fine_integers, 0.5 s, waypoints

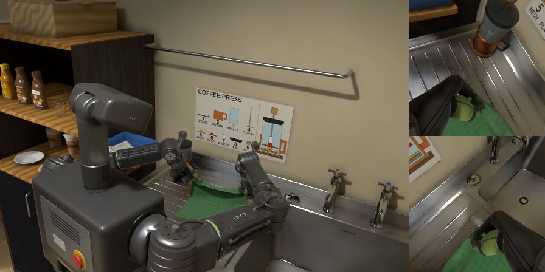R 662 6 94, 14 69 -71, 53 -66 -54, 0, tips 13 38 125, 17 51 126, 7 45 63, -10 43 56, -22 42 51. L 597 184 94, 56 -57 -61, -10 -77 63, 0, tips 14 -35 125, 17 -47 124, 7 -45 63, -10 -43 56, -22 -42 51. Base. Camera -360 -609 832, 72 57 -40, 64 -77 4
66227,635,9437,-23242,-6033,-4336,0,1291,3791,12510,1682,5107,12554,654,4499,6258,-1004,4277,5616,-2173,4167,5059,59716,18422,9375,23366,1424,7613,0,1439,-3520,12499,1731,-4745,12443,651,-4495,6261,-1006,-4339,5551,-2189,-4198,5060,0,0,0

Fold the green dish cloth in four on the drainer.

62057,-824,8450,-23522,-5889,-3812,0,1654,5612,11867,1968,3494,11907,655,4418,6317,-1054,4252,5597,-2125,4105,5111,55501,16946,8358,23499,1733,7045,0,1606,-5350,11862,2006,-3258,11777,653,-4464,6323,-1022,-4368,5529,-2125,-4112,5140,-14,12,0
